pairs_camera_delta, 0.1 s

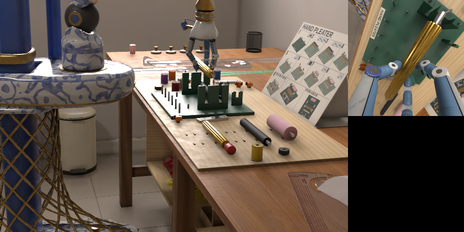R 93 -165 1883, -3 94 35, 97 -5 24, 32, tips 0 -18 148, 19 16 150, -23 18 151. Base. Camera 1338, 2 -96 -29

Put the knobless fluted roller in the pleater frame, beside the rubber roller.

position x=-11 y=+2 z=+35 rotation rx=+0.6 ry=-0.1 rz=+0.3 grip=-15 thumb thumb_x=+0 thumb_y=+15 thumb_z=-7 index index_x=-2 index_y=-10 index_z=-2 middle middle_x=+1 middle_y=-7 middle_z=-1
